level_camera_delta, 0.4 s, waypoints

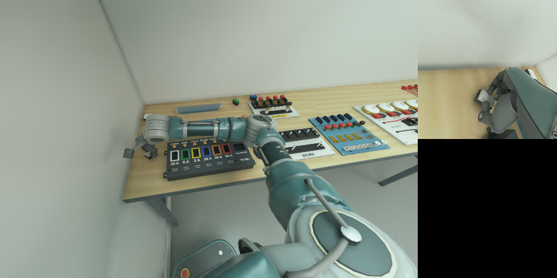R -251 492 345, 0 100 0, -83 0 55, 6, tips 18 31 106, 18 61 108, 6 43 71, -10 40 63, -21 39 57. Base. Camera 515, 0 75 66, 100 0 0

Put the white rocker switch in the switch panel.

R508454498501494500494t501510495i502488494m500500496r500500496l500500497
